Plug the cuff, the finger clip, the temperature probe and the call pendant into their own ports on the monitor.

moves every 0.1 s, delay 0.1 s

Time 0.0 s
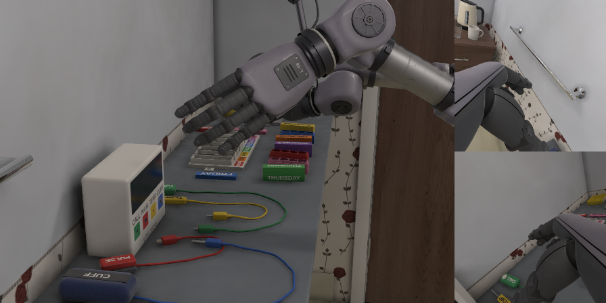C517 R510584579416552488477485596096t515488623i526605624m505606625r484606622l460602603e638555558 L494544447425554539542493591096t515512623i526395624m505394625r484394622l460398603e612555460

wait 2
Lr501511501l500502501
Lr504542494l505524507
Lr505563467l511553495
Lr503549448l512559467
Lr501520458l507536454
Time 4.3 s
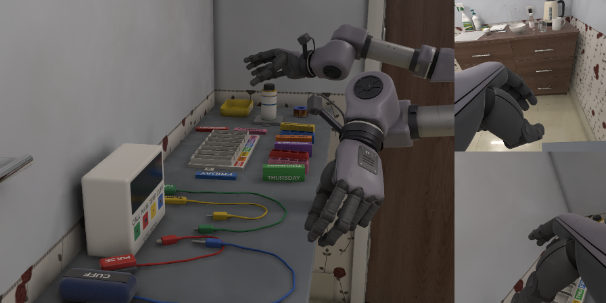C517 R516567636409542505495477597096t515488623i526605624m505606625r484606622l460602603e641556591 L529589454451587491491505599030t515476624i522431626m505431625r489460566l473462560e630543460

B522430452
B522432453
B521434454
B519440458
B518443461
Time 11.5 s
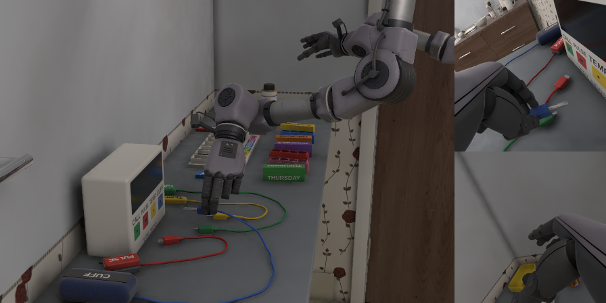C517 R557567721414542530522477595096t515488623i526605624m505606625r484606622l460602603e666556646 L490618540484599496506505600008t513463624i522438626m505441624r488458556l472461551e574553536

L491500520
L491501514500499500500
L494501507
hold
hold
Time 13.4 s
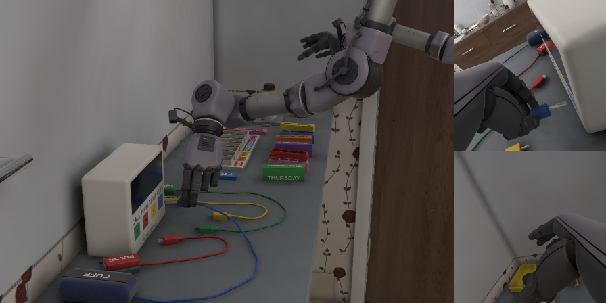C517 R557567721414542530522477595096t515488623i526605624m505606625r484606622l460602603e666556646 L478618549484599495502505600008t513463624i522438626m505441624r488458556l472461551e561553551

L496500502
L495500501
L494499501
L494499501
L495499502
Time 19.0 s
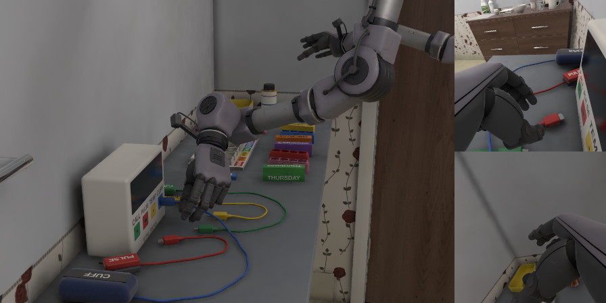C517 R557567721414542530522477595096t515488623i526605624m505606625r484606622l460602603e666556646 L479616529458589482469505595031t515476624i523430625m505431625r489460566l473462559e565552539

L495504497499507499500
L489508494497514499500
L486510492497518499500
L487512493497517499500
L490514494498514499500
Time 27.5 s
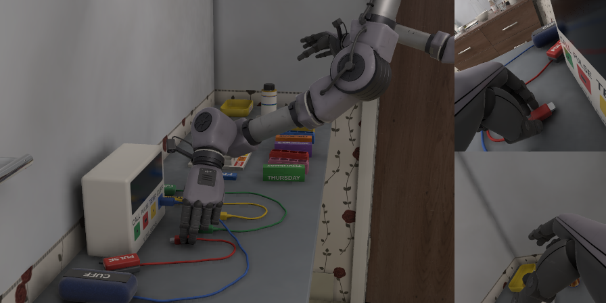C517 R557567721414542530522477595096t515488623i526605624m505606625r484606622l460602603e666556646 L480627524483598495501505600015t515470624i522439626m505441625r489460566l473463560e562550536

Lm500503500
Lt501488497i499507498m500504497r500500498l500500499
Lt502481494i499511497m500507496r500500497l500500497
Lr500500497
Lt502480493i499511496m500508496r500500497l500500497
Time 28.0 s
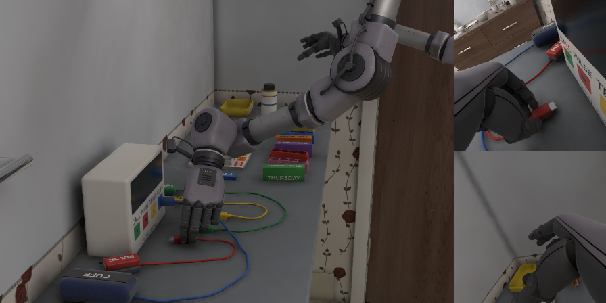C517 R557567721414542530522477595096t515488623i526605624m505606625r484606622l460602603e666556646 L480627524483598495501505600010t515467624i522439625m505445625r489460565l473463559e562550536

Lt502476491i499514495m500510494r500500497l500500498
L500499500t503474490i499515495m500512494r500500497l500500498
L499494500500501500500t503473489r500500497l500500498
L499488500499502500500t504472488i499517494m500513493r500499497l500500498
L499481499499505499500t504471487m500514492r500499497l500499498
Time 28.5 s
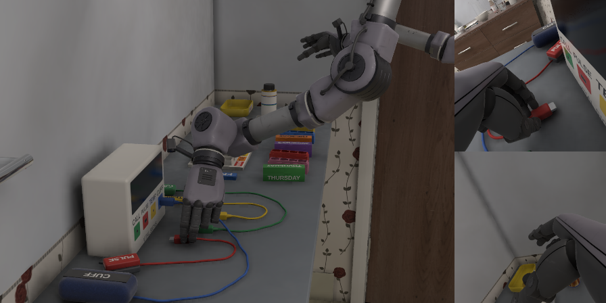C517 R557567721414542530522477595096t515488623i526605624m505606625r484606622l460602603e666556646 L480627525483598495501505600008t515466624i522439626m505445625r489460560l473462555e563550535

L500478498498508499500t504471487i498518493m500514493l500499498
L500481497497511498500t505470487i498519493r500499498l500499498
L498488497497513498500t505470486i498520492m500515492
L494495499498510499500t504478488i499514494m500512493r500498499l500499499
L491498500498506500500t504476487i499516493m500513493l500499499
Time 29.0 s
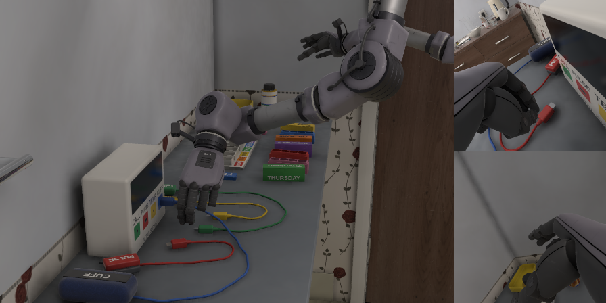C517 R557567721414542530522477595096t515488623i526605624m505606625r484606622l460602603e666556646 L479618523484599494516509598000t515453620i521446624m505452622r488458556l473461552e566548528

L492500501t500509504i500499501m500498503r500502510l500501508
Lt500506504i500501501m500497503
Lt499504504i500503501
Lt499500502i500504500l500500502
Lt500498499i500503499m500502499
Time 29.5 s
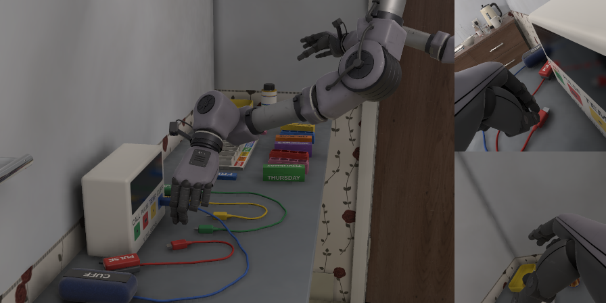C517 R557567721414542530522477595096t515488623i526605624m505606625r484606622l460602603e666556646 L477617523484598493522510597000t515458624i521446626m505450625r489460566l473462559e565548528

Lt500496499i500503499m500502499r500500498l500500498
Li500503499r500500497
L501500500500498501500t500498499i500502499m500500499l500500498
L502500499500493504500t500505500i500496500m500494501r500501500l500501500
L503500499500489507500t500514500i501486501m500485501r500500502l500500502
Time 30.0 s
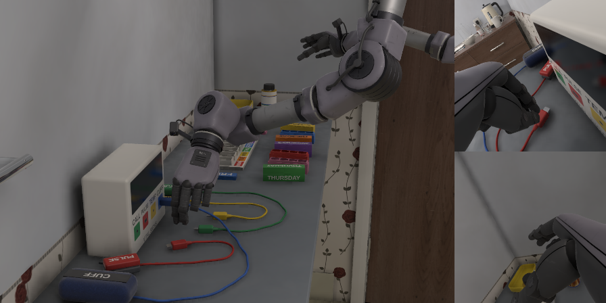C517 R557567721414542530522477595096t515488623i526605624m505606625r484606622l460602603e666556646 L477617523483598493519511598000t515458624i521447626m505450625r489460563l473462557e565548529

L504501499499487509500t500517501i502484501m500482501r500500503l500500502
L504501499499486509500t500513500i501488499
L503500499500486509500
L503500498500486509500
L504501498499487509500
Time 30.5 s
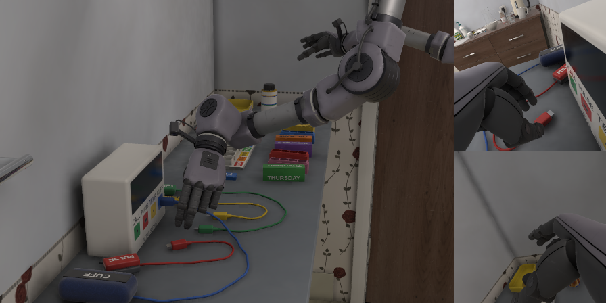C517 R557567721414542530522477595096t515488623i526605624m505606625r484606622l460602603e666556646 L478617523470595487494512599030t515475624i522431625m505431626r489460566l473462559e565550532

L504501499499487508500
L504501499500486509500
L502500499500488508500
hold
L501500500500498501500
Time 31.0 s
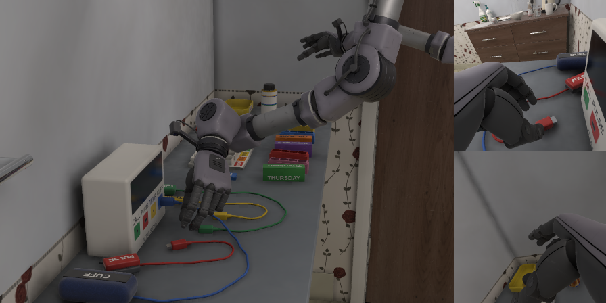C517 R557567721414542530522477595096t515488623i526605624m505606625r484606622l460602603e666556646 L479617521461589478471510595030t515476624i523430625m505431626r489460566l473462559e565551536

L500500500
L500500500
L498503499
L495510496500502500500
L492516495
L494517496500502500500
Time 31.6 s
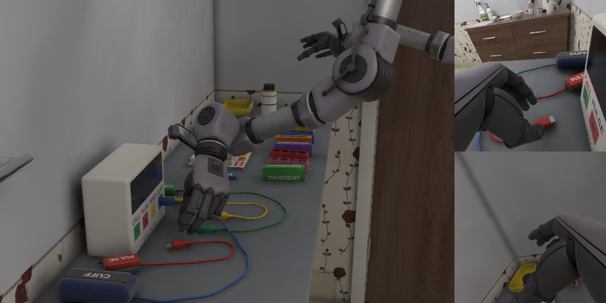C517 R557567721414542530522477595096t515488623i526605624m505606625r484606622l460602603e666556646 L478620520460589479472510595030t515476624i523430625m505431626r489460566l473462559e564551537

L496515498
L499512499
L500509500
hold
hold
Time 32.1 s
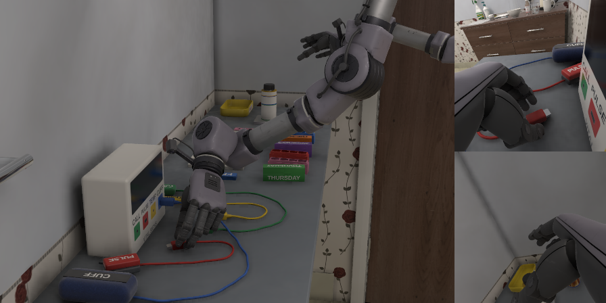C517 R557567721414542530522477595096t515488623i526605624m505606625r484606622l460602603e666556646 L477627520460589479473510596030t515476624i523430625m505431626r489460566l473462559e560551541

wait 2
Lt500497500i500501500m500504499
Lt500495500i500503500m500506499
hold
Lt500496500i500503500m500505500
Lt500496500i500503500m500504500
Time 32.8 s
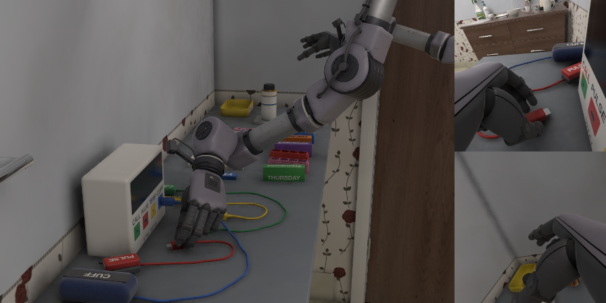C517 R557567721414542530522477595096t515488623i526605624m505606625r484606622l460602603e666556646 L477627520460589479473510596022t515472624i522432625m505436625r489460566l473462559e560551541

Li500503500m500504500
Lt500497500i500503500m500505500
Lt500501500i500503500m500499500
Li500503500m500499500
Li500504501
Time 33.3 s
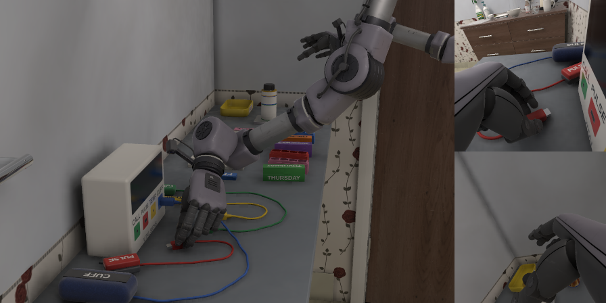C517 R557567721414542530522477595096t515488623i526605624m505606625r484606622l460602603e666556646 L477627520460589479473510596016t515469624i522438625m505439625r489460566l473462559e560551541

Li500504500
Li500505500
Li499506500
Lt500498500i500501500m500501500
Lt500493499i500502499m500503499r500500499l500500499
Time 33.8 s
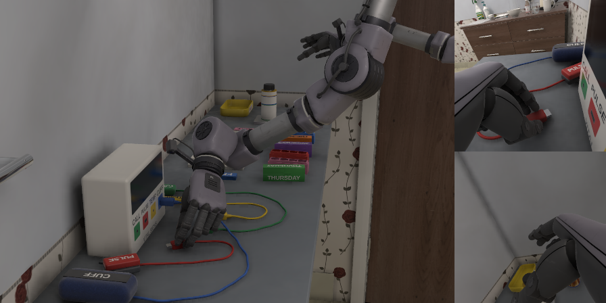C517 R557567721414542530522477595096t515488623i526605624m505606625r484606622l460602603e666556646 L477626520460589479473510596014t515470624i521443626m505439625r489460566l473462559e560551541

Lt501492498i500502498m500504498r500500497l500500497
Lt501492498i500505498m500505498
Lt501492498i500505498r500500497l500500498
Lt500491498m500506498r500500497l500500498
Lr500500497l500500498
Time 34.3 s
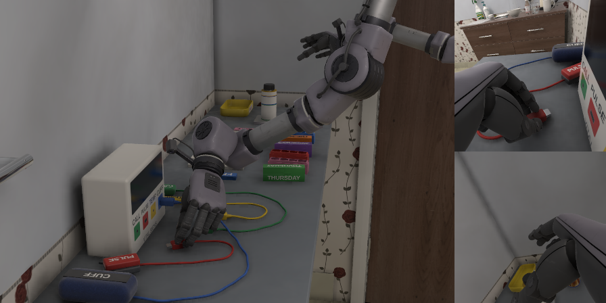C517 R557567721414542530522477595096t515488623i526605624m505606625r484606622l460602603e666556646 L477626520460589479473510596010t515467624i521444625m505440625r489460562l473462556e560551541

hold
Lt501491497r500499497l500499498
Lt501489497i500504499m500507497l500499498
Lt501488496i500505499r500499497l500499498
L501501500500502500500t501487496m500508497r500499498l500499498
L504501500500507500500m500508496
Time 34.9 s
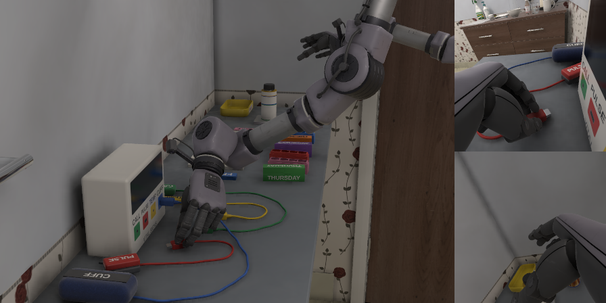C517 R557567721414542530522477595096t515488623i526605624m505606625r484606622l460602603e666556646 L477626520460589479473510596010t515467624i521444625m505440625r488459558l473461553e560551541

L506501500500512500500m500509496r500499499l500499499
L507501500500515499500r500499499
L507501500500515499500
L507501500500515500500
L507500500500515500500
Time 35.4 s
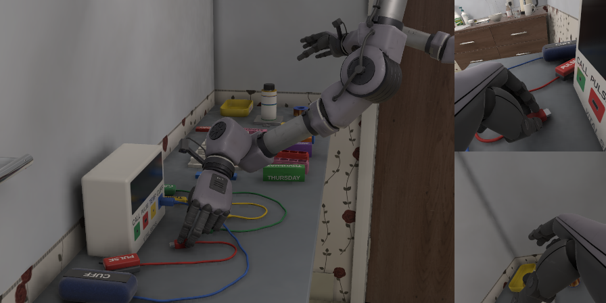C517 R557567721414542530522477595096t515488623i526605624m505606625r484606622l460602603e666556646 L479626520457589487492511599009t515466624i521444625m505440625r488457556l472460551e568551535

L507500501501515500500
L506500501501513500500
L503501500500508500500t500489496m500508496
L501501500t500492498i500503499m500507497
hold
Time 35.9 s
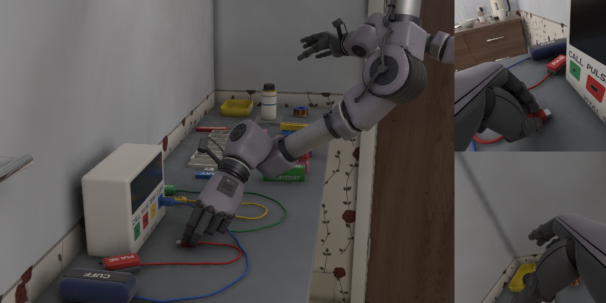C517 R557567721414542530522477595096t515488623i526605624m505606625r484606622l460602603e666556646 L482626521455589497514511598009t515467624i521444625m505441625r488457556l472460551e576550527

Lt500490497
Lt500494498i500502499m500504498
Lt500499500i500501500m500501500
Lt500501500i500499500m500499500
hold
